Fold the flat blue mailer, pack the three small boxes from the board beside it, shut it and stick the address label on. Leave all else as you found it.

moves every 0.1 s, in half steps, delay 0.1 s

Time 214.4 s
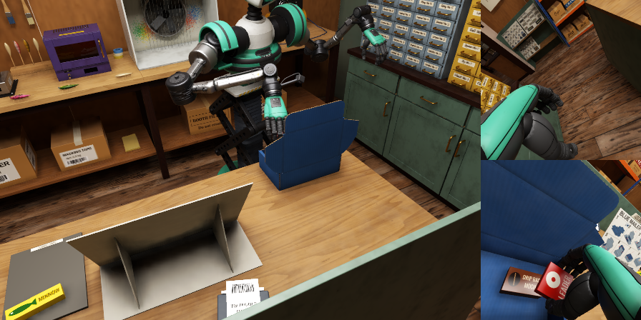C535 R529656509505599488507488401051t516513624i521578625m503579625r488578622l473575609e440623544 L646643641500600501452500588068t515495624i521412626m504412625r487411622l474413610e601653712

hold
R501500501
hold
R504500499503498500500
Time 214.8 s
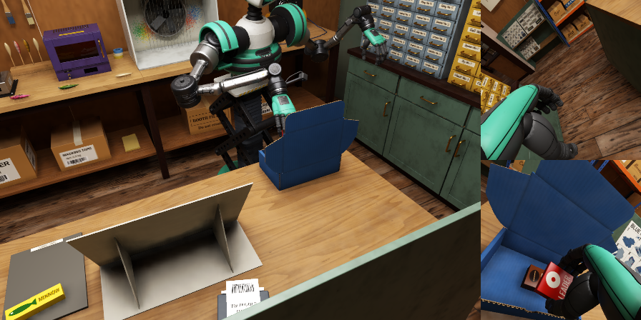C535 R535657515506599486517486402051t516513624i521578625m503579625r488578622l473575609e443625544 L646643641500600500452500588068t515495624i521412626m504412625r487411622l474413610e601653712

R533506494508490500500e523498492
R567512488516480502500
R585514485520476500500
R584518486520476500500
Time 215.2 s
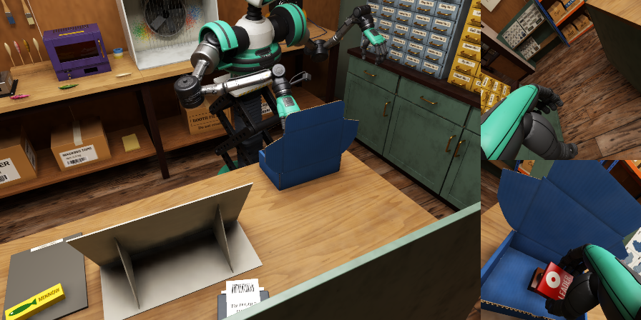C535 R544659514506600495526493404051t516513624i521578625m503579625r488578622l473575609e451626541 L646643641500600500452500588068t515495624i521412626m504412625r487411622l474413610e601652712

R562530487514482500500
R538544491507488499500
R517558492
R506568494
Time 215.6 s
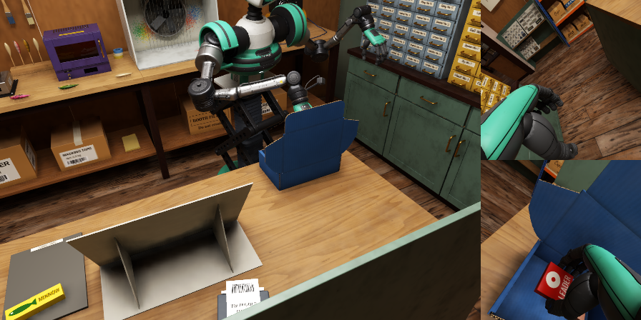C535 R555666511505600504537502407051t516513624i521578625m503579625r488578622l473575609e459630541 L646643641500600500452500588068t515495624i521412626m504412625r487411622l474413610e601652712

R501570496
R501568496e500516506
R500554494
R500538497
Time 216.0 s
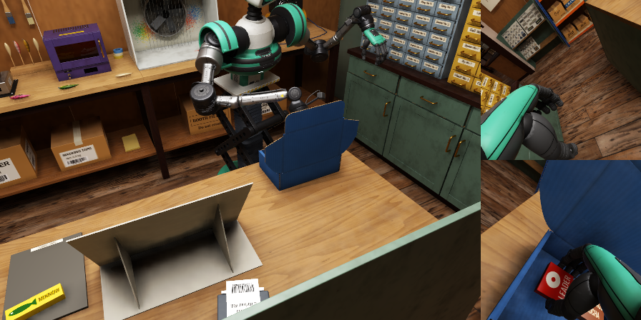C535 R556679510506600505537502407051t516513624i521578625m503579625r488578622l473575609e459634543 L646643641500600500452500588068t515495624i521412626m504412625r487411622l474413610e601653712

R497530500t499515498m501496500r500497500
R499528501
R499524501
hold
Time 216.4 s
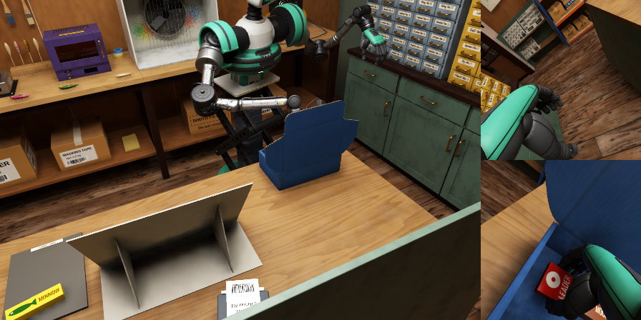C535 R556685510506600502537500407051t515512624i521578625m504579626r487578622l473575609e459635543 L646643641500600500452500588068t515495624i521412626m504412625r487411622l474413610e601652712

R499520501506500500500
hold
R500502497500500500500
hold
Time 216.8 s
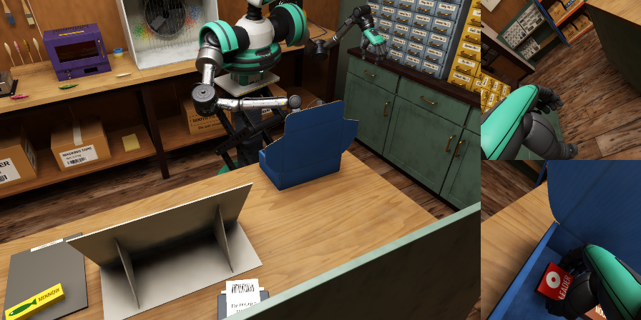C535 R556685510505600501536499407051t515512624i521578625m504579626r487578622l473575609e459636543 L646643641500600500452500588068t515495624i521412626m504412625r487411622l474413610e601653712

hold
hold
hold
hold
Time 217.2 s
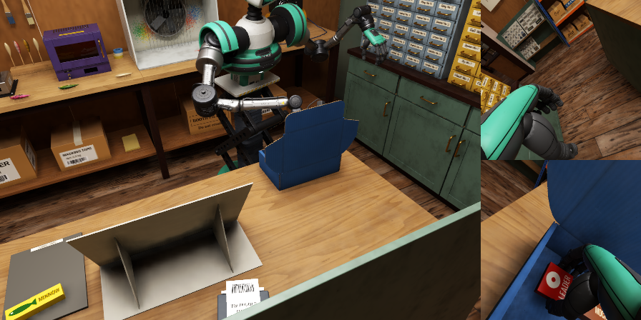C535 R556685509505600500536499407051t515512624i521578625m504579626r487578622l473575609e459636543 L646643641500600500452500588068t515495624i521412626m504412625r487411622l474413610e601653712

hold
R500500500500500500500
hold
hold
hold
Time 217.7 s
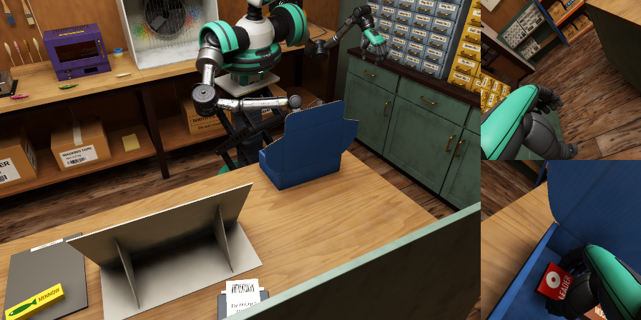C535 R556685509505600500536498407051t515512624i521578625m504579626r487578622l473575609e459636543 L646643641500600500452500588068t515495624i521412626m504412625r487411622l474413610e601653712

Rt500510499i500494499m500497499r500498500
Rt500502500i500499500m500499500r500499500
Rt500499500i500501500m500501500r500501500l500501500
Rt500499500i500502500m500502500r500502500l500502500
Rt500499500i500502500m500503500r500503500l500503500
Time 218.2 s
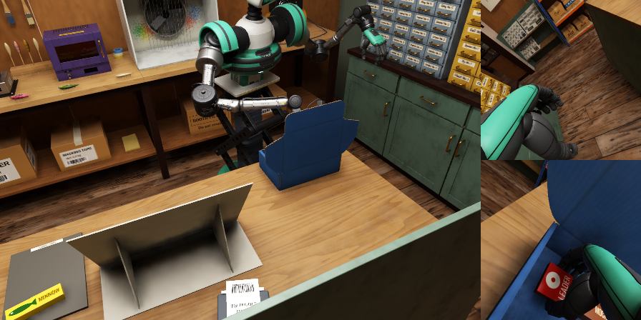C535 R556685509505600500536499407054t515510624i521579625m504579626r487579622l473575609e459635543 L646643641500600500452500588068t515495624i521412626m504412625r487411622l474413610e601653712

Rt500498500i500503500m500503500r500503500l500504500
Rt500494500i500507500m500507500r500508500l500511500
Ri500508500m500508500r500509500l499514499
Rm500506500l500508500
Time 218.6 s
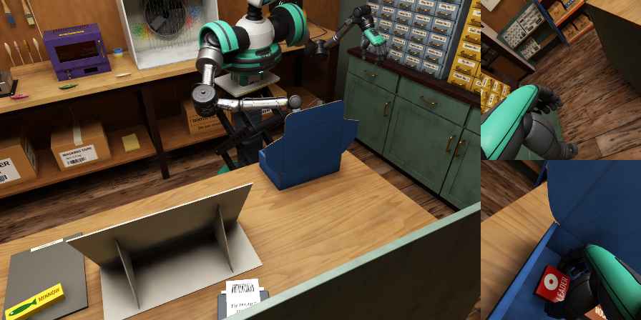C535 R556685509505600501536499407064t515507624i521585626m504585626r487585622l473584609e459636543 L646643641500600500452500588068t515495624i521412626m504412625r487411622l474413610e601653712

Rt500499500l501501500
Rl501500500
Rl500502500
R500494500504500499500
R499476504510500499500
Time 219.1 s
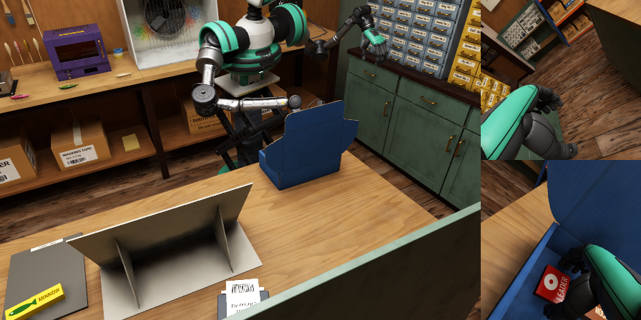C535 R556685509505600501536499407070t515504624i521589625m504589626r487590622l473591608e459635543 L646643641500600500452500588068t515495624i521412626m504412625r487411622l474413610e601653712

R497450508
R496420510504500499500
R489406508503502500500
R467414509497508500500
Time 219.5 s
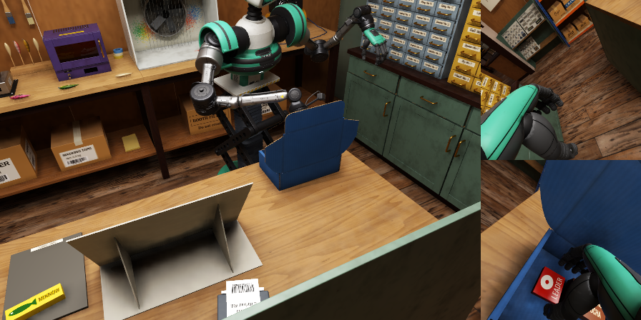C535 R556676511506600505536503407070t515504624i521589625m504589626r487590622l473589609e458633542 L646643641500600500452500588068t515495624i521412626m504412625r487411622l474413610e601653712

R442436512490514501500
R415460515483520500500e429474507
R401472512482522501500t500498500i500502500m500501500r500502499l499503499e418472515
R398476498486516503500e415468521
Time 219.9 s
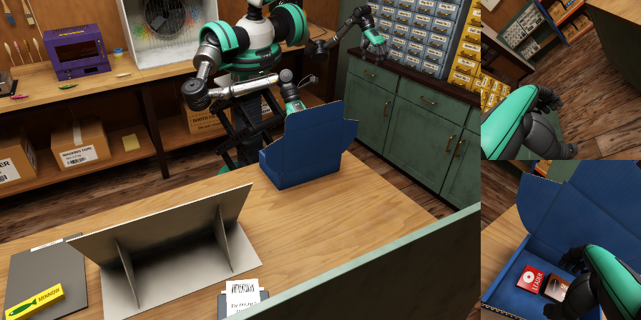C535 R542661513507600496526494404070t515504624i521589625m504589626r487590622l473589609e445626543 L646643641500600500452500588068t515495624i521412626m504412625r487411622l474413610e601653712

R403470477491504503500r500501500l499503499e413460528
R409470457496494504500e413454534
R412464446500486506500
R413462442501484507500
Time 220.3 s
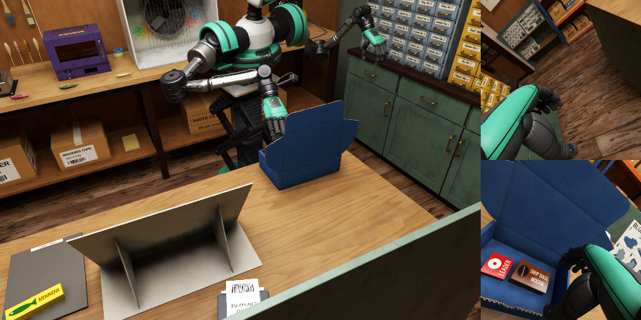C535 R523655507505599490525489404073t515503624i521591625m504590626r487591622l473592608e427617550 L646643641500600500452500588068t515495624i521412626m504412625r487411622l474413610e601652712

R413462442500484506500
R415462443501484504500
R425466451501486504500
R457478470
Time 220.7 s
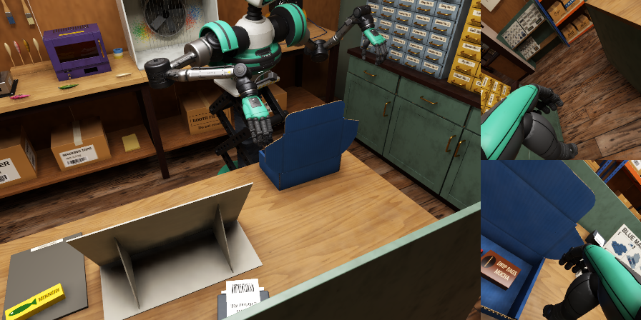C535 R505647496502600491536491407073t515503624i521591625m504590626r487591622l473592608e416608558 L646643641500600500452500588068t515495624i521412626m504412625r487411622l474413610e601653712

hold
R499500499
R500500500
B500499500
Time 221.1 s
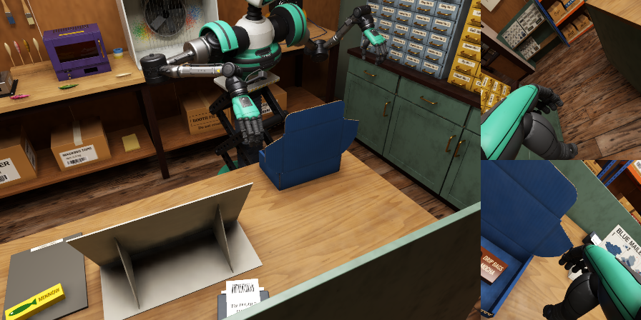C535 R501645493501600491538491408073t515503624i521591625m504590626r487591622l473592608e415607559 L646643641500600500452500588068t515495624i521412626m504412625r487411622l474413610e601653712

B501495499
B503487497
B505478494
B507469492
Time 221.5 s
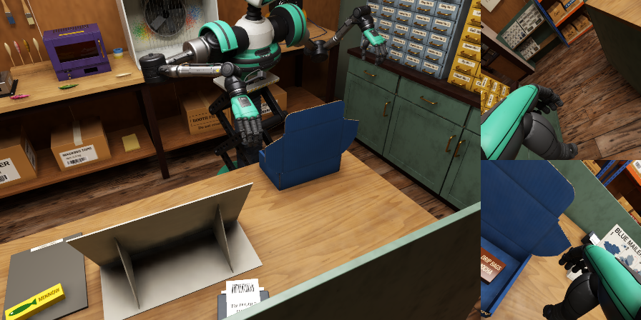C535 R498645491501600491537491408073t515503624i521591625m504590626r487591622l473592608e411607556 L644644638500600500452500588068t515495624i521412626m504412625r487411622l474413610e598653707

B509461490
B510454489
B511448487
B513442486
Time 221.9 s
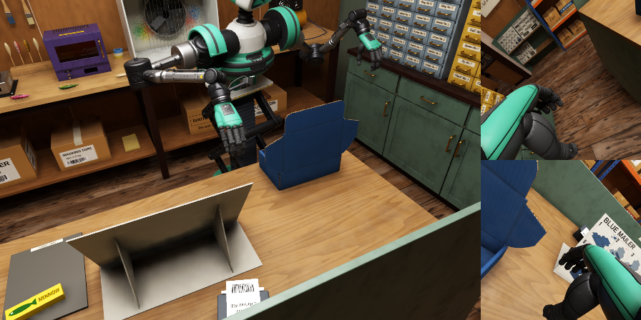C535 R484645480501600491535491407073t515503624i521591625m504590626r487591622l473592608e400607548 L634643623500600500455500589068t515495624i521412626m504412625r487411622l474413610e591653695

B514437484
B514433483
B515430483
B516428483
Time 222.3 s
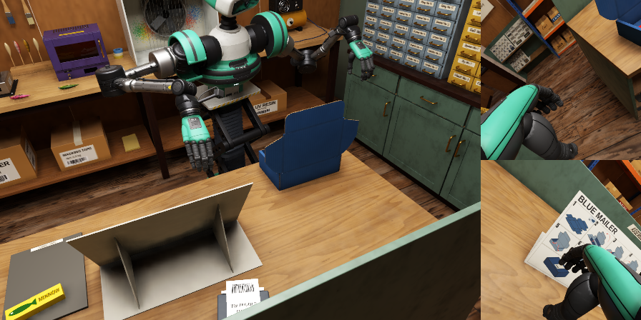C535 R456645458500600491530491405073t515503624i521591625m504590626r487591622l473592608e372607529 L612643594500600500459500591068t515495624i521412626m504412625r487411622l474413610e571653665

B515428482
R500500500500498500500 B515429482
B515430483
B515433483
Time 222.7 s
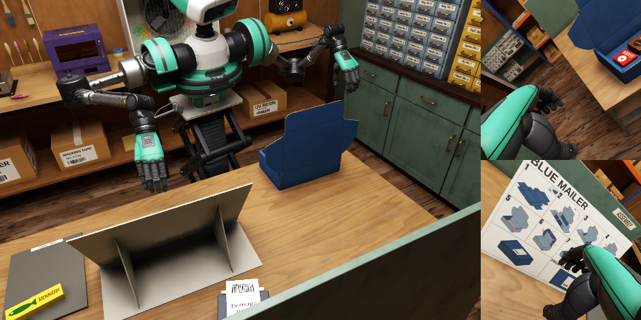C535 R425645438500600491526491404073t515503624i521591625m504590626r487591622l473592608e346607513 L588643565500600501464500593068t515495624i521412626m504412625r487411622l474413610e551652639

B514437484
B513442485
B511447487
B510453488
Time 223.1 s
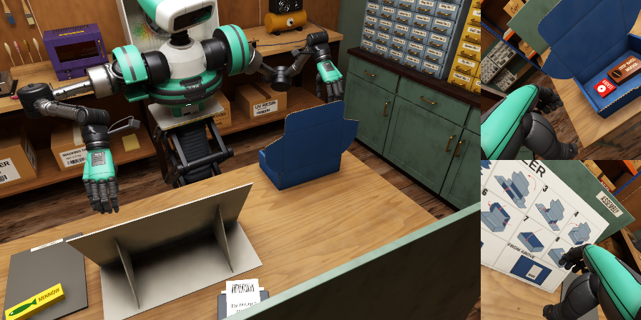C535 R401646423500600491522491403073t515503624i521591625m504590626r487591622l473592608e328607503 L569643544500600501468499595068t515495624i521412626m504412625r487411622l474413610e538652622

B509461490
B507469492
B505477495
B503486497
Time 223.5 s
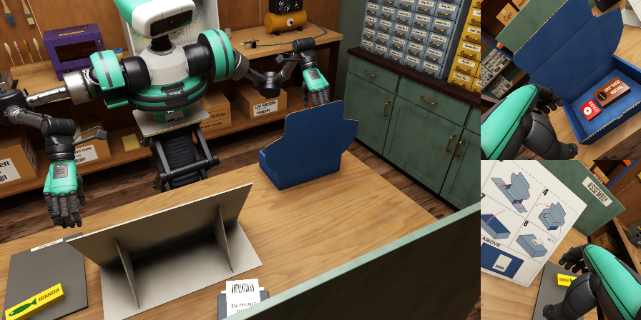C535 R383646413500600491519491402073t515503624i521591625m504590626r487591622l473592608e312607496 L554643529500600501471499596068t515495624i521412626m504412625r487411622l474413610e525652608

hold
hold
hold
hold
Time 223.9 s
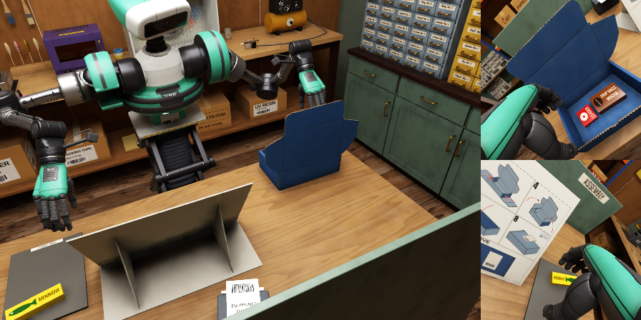C535 R379645412499600491519491402073t515503624i521591625m504590626r487591622l473592608e309607494 L552643526500600501471500596068t515495624i521412626m504412625r487411622l474413610e523652605

hold
hold
hold
hold
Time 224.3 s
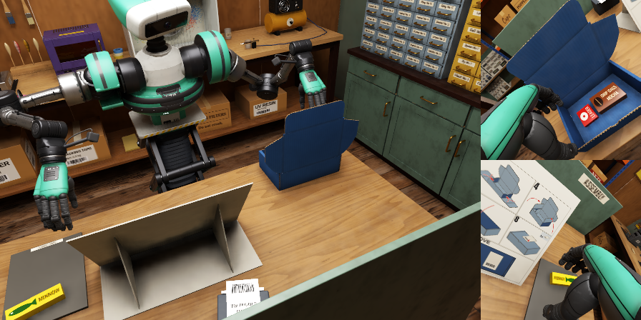C535 R380646412499600491519491402073t515503624i521591625m504590626r487591622l473592608e309607494 L552643526500600501471500596068t515495624i521412626m504412625r487411622l474413610e523653605

R481520469501488501500t500503500i500497500m500497500r500497500l500496501
R459542434504478501500t500505500i500495500m500495500r500496500l500495501
R446554416506472500500r500496500l500495500
R448552414503472500500t500505500i500495500m500495500r500495500l499500499
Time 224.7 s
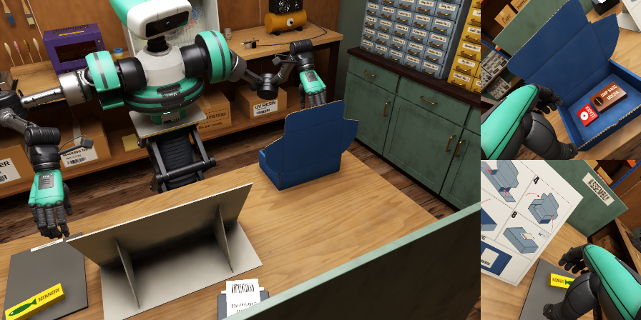C535 R375651403499600493529493404066t515506624i521587625m504587626r487588622l473585610e311609492 L552643526500600500471500596068t515495624i521412626m504412625r487411622l474413610e523653605

R448552417501472501500t500503500i500498500m500499499l499502499
R449550418501472501500t500515499i500492500m500496499l499503498
R448550417503472500500t500502500i500499500m500499500l499503498
R452548421503474500500t500512499i500493500m500496500l499503498
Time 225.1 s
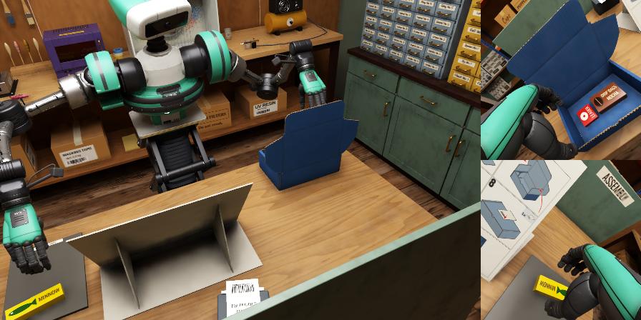C535 R364661386500600496548496412051t515516624i521581626m504583625r487584622l473582611e318616484 L552643526500600500471500596068t515495624i521412626m504412625r487411622l474413610e523653605

R471532450501484501500t500494500i500502500m500501500l499503498
R490512481499494501500l499503498
Rl499503498
Rl499504498
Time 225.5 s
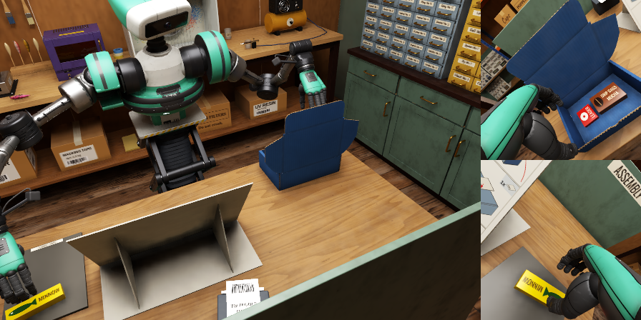C535 R359667377500600497556498417055t515512624i521582626m504583625r487584622l474582611e324620479 L552643526500600501471500596068t515495624i521412626m504412625r487411622l474413610e523653605

Rl499504498
Rl499504498
R499500499l499503498
R499500499l499503498
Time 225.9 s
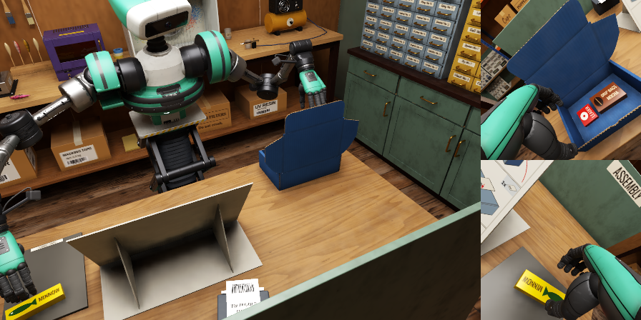C535 R359667377500600497556497417057t515511624i521582626m504583625r487584622l474582611e324620479 L552643526500600500471500596068t515495624i521412626m504412625r487411622l474413610e523653605

Rl499503498
Rl499504498
Rl499504498
Rl499504498
R496512499l499503498
R493536496l499503498
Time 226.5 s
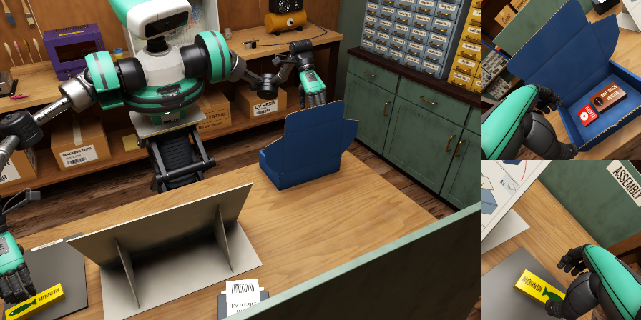C535 R359668377500600496556497417057t515511624i521582626m504583625r487584622l474582611e324620479 L552643526500600500471500596068t515495624i521412626m504412625r487411622l474413610e523652605

R489556494500498500500l499503498
R489560494l499504498
R492552494l499504498
R499544499l499504498
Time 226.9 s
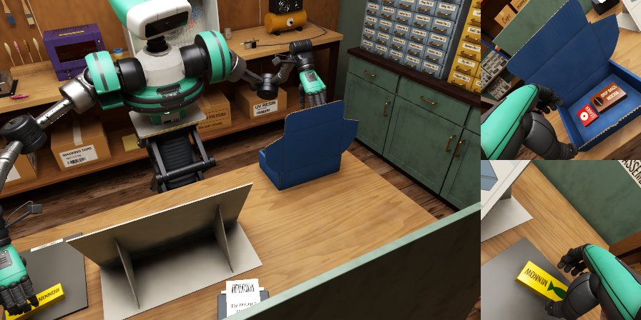C535 R357679376500600497557497418057t515511624i521582626m504583625r487584622l474582611e326624478 L552643526500600500471500596068t515495624i521412626m504412625r487411622l474413610e523653605

R499536501l499503498
R499534501l499503498
R500528500l499503498
Rl499504498
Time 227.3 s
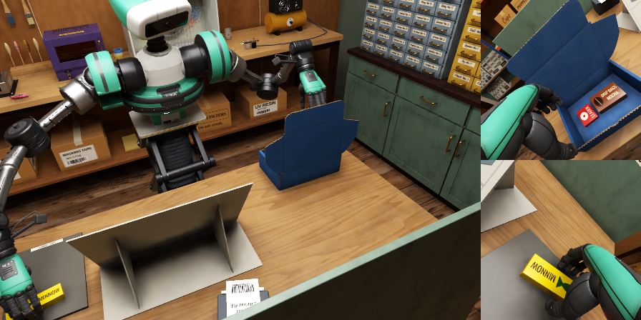C535 R357686376500600497557497418057t515511624i521582626m504583625r487584622l474582611e328627478 L552643526500600500471500596068t515495624i521412626m504412625r487411622l474413610e523653605

Rl499504498
Rl499504498
Rt500506500i500495500m500495500r500495500l499504498
Rl499504498
Ri500495500m500495500r500495500l499504498
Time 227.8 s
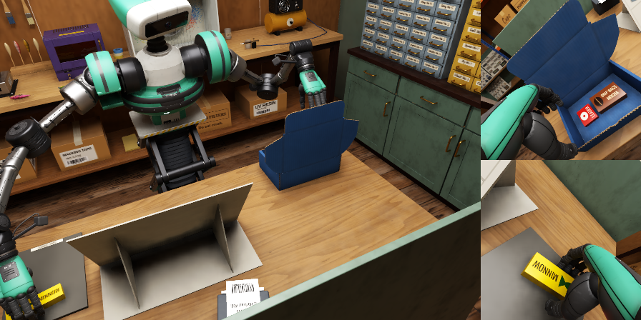C535 R357686376499600497556498417052t515513624i521579626m504580625r487580622l474582611e328627478 L552643526500600500471500596068t515495624i521412626m504412625r487411622l474413610e523652605

Rt500505500i500495500m500495500r500495500l499504498
Rt500505500i500495500m500495500r500495500l499504498
Ri500494500m500495500r500495500l499508498
Rt500505500i500494500m500496500r500494500
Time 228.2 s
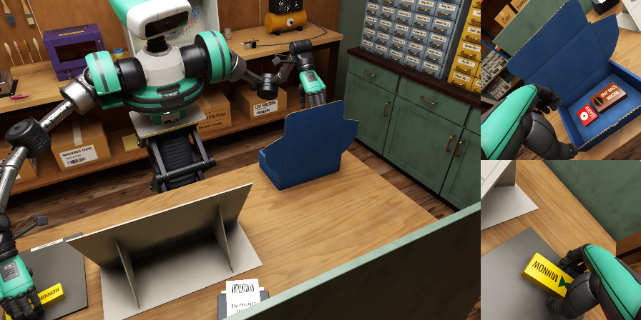C535 R357686376499600497556498417044t515515624i521574626m504574625r487575622l474583611e328627478 L552643526500600500471500596068t515495624i521412626m504412625r487411622l474413610e523653605

Ri500494500m500496500r500494500
Rt500505500i500494500m500496500r500494500
Rt500501500i500499500m500496500r500494500
Rm500496500r500499500
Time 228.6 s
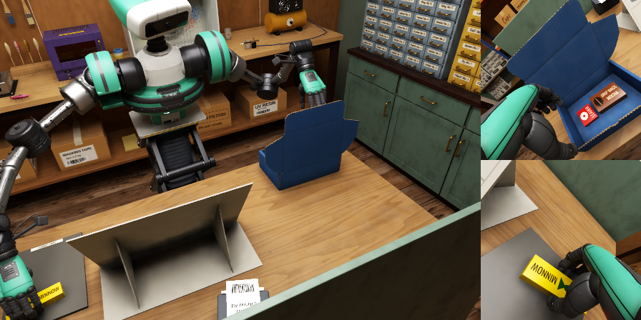C535 R357686376500600497556497417038t515516625i521569626m504569625r487568622l473590609e328627478 L552643526500600500471500596068t515495624i521412626m504412625r487411622l474413610e523653605

Rm500495500
Rt500506499i500494499m499500500r500498499
Rt501512498i500492498m500499499
Rt501517497i500490497m500498498
Ri499492498
Rm500497499
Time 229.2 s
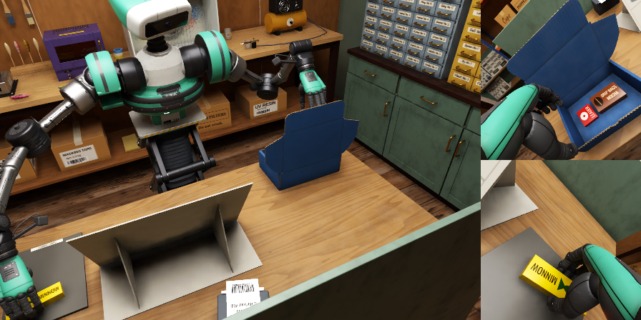C535 R357686376499600497556497417035t515517624i521567625m504568625r487567622l473590609e328627478 L552643526500600500471500596068t515495624i521412626m504412625r487411622l474413610e523653605

hold
Ri500491498
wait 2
R501480499
R501458499e490478501
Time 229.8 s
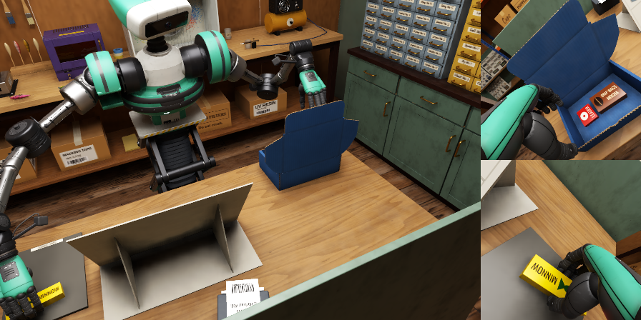C535 R357686376499600497556498417035t515517624i521567626m504568625r487567622l473590609e328627478 L552643526500600500471500596068t515495624i521412626m504412625r487411622l474413610e523653605

R500432497
R500420503
R511416517499506499500
R522420534497512500500
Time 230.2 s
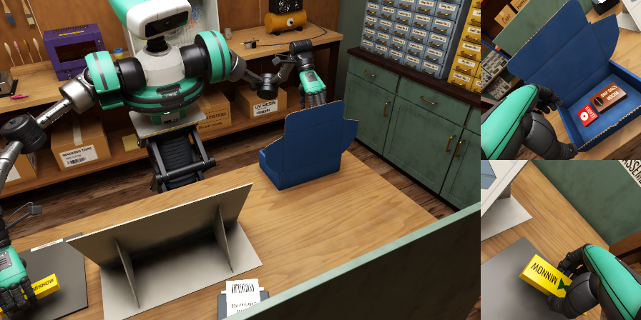C535 R357672376500600496556497417035t515518624i521567626m504568625r487567622l473590609e324620479 L552643526500600500471500596068t515495624i521412626m504412625r487411622l474413610e523652605

R534430553497518500500
R544442569496522499500
R550448577496524499500
R551450579496524499500
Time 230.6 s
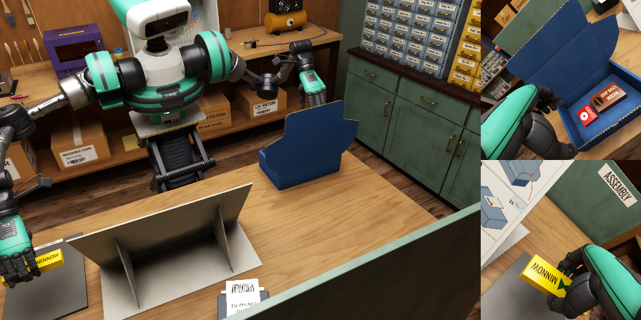C535 R363660386499600493546494411035t515518624i521567626m504568625r487567622l473590609e316614486 L552643526500600501471500596068t515495624i521412626m504412625r487411622l474413610e523652605

R551450576496524499500
R551450576496524499500
R551446576496526499500
R547450572496524499500
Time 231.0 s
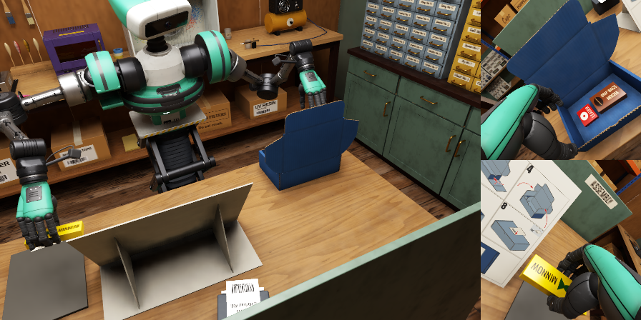C535 R375648404499599489528490405035t515518624i521567626m504568625r487567622l473590609e309607494 L552643526500600501471500596068t515495624i521412626m504412625r487411622l474413610e523652605

R530468546499514499500
R512488516
hold
hold
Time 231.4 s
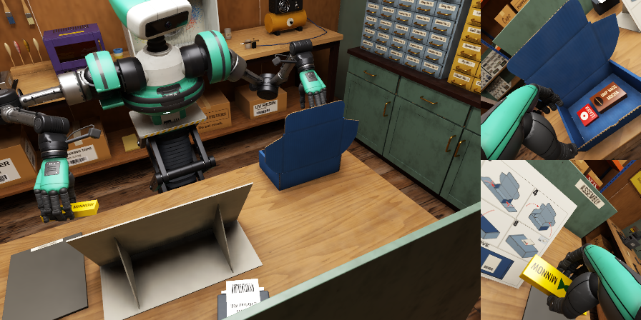C535 R380643412498599487519488403035t515518624i521567626m504568625r487567622l473590609e309607494 L552643526500600500471500596068t515495624i521412626m504412625r487411622l474413610e523652605

R500500500500500500500
B499503503
Rt499515498 B497508508
R501498501 B494515514
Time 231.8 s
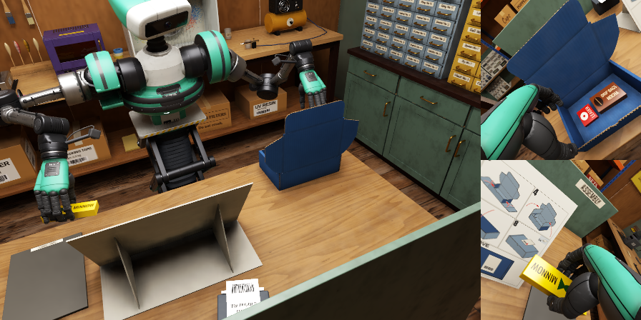C535 R382643412499599488520488403035t515518624i521567626m504568625r487567622l473590609e311607494 L552643527500600501471499596068t515495624i521412626m504412625r487411622l474413610e523652607

B492521519
B489528524
B487533530
B485538534
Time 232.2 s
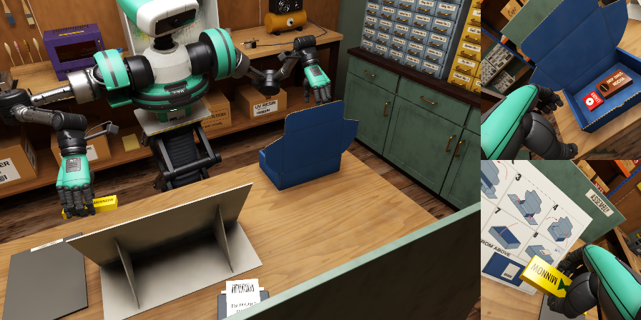C535 R398643418500599488526488404035t514517624i521567626m504568625r487568622l473590609e324607496 L562643543500600501465499594068t515495624i521412626m504412625r487411622l474413610e528652623

B483541538
B481545541
B480548545
B479551546
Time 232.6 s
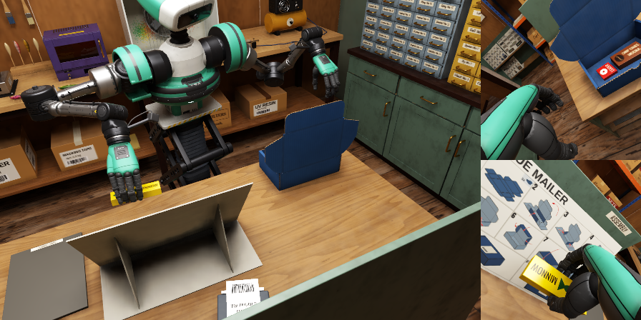C535 R428643431501599488536488408035t514517624i521567626m504568625r487568622l473590609e346607500 L576643574500600501455499589068t515495624i521412626m504412625r487411622l474413610e534652651

B478552548
B478552548
Rt501515497 B478551548
B478551546
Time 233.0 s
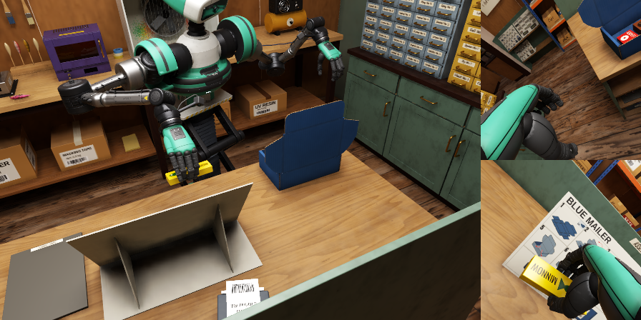C535 R458643449502599488547488413035t514517624i521567626m504568625r487568622l473590609e365607507 L588643609500600500444500583068t515495624i521412626m504412625r487411622l474413610e537652676

B479549545
B481546542
B483543539
B485539535
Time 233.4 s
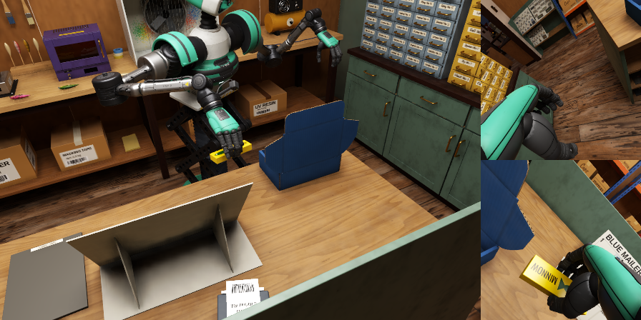C535 R487643473504599488558488420035t515518624i521567626m504568625r487568622l473590609e388607517 L596643649500600500434500575068t515495624i521412626m504412625r487411622l474413610e536652707

B486534531
B488528526
B491523521
B494517516
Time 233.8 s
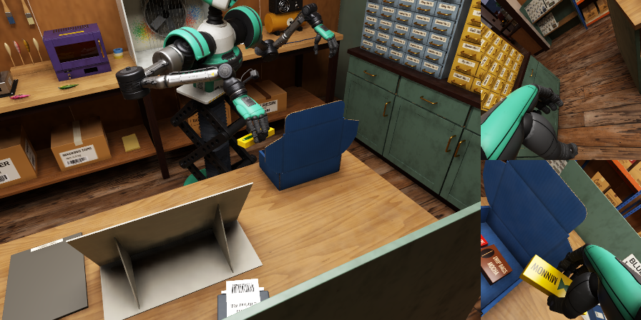C535 R508643493505599488566488426035t515518624i521567626m504568625r487568622l473590609e406607528 L598643679500600500427500568068t515495624i521412626m504412625r487411622l474413610e532652733

B496511510
hold
hold
hold
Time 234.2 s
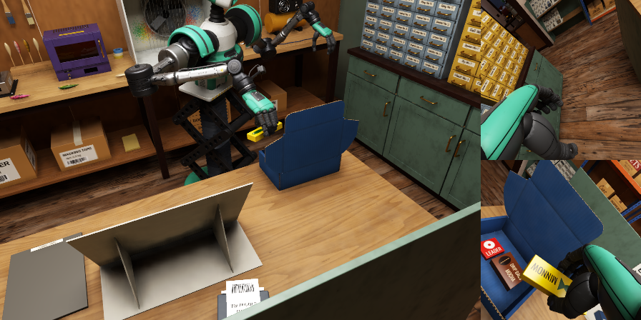C535 R513643498505599488568488427035t515518624i521567626m504568625r487568622l473590609e408607530 L598644686500600500425500566068t515495624i521412626m504412625r487411622l474413610e532653737

hold
hold
R504500507500502500500
R528512529499516496500
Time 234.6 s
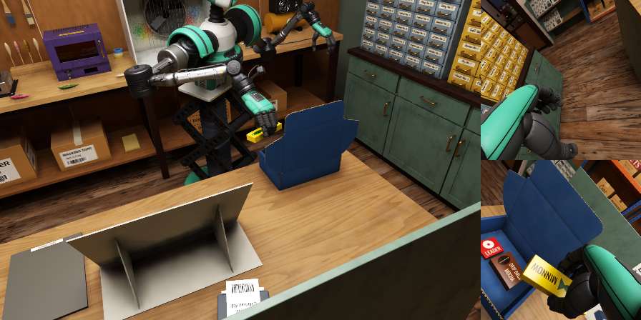C535 R512643498505599489568488427035t515518624i521567626m504568625r487568622l473590609e409607530 L598643686500600500425500566068t515495624i521412626m504412625r487411622l474413610e532652737

R553526549499530493500
R571540542501532496500
R577550520506528503500
R576556504510526507500
